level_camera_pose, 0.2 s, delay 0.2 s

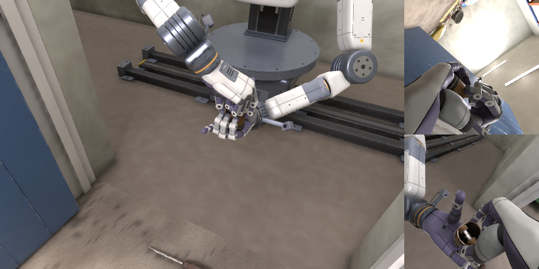R 81 401 524, 7 99 11, 95 -4 -32, 28, tips 15 16 124, 15 74 125, 7 45 63, -10 43 56, -22 42 51. L 80 370 509, -24 -93 -27, 47 -36 80, 89, tips 16 27 116, 22 -74 102, 5 -78 108, -13 -72 103, -39 -120 89. Base. Camera 746, 0 67 74, 100 -1 0
R520600381507599511595496468028t500500500i500500500m500500500r500500500l500500500 L520593377476407473547464580089t500500500i500500500m500500500r500500500l500500500 B500500500

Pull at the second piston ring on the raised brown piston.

R520601381507599511595497468013t501524495i503477494 L520593377476407473548464580088t500501500
